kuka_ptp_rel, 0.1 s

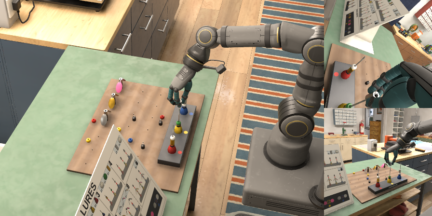R joints -6 -11 -12 116 34 57 -70, 411 52 156, 0 0 -100, 65 76 0, 6, tips 12 29 105, 20 46 106, 5 48 105. Torso joints 448. Base. Camera 215 1253 1232, 15 -72 -67, -97 -23 3

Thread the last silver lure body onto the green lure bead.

PTP_REL {A1 -0.03, A2 0.38, A3 -0.19, A4 0.66, A5 0.49, A6 -0.75, A7 -0.89}
GRIP(0.0)
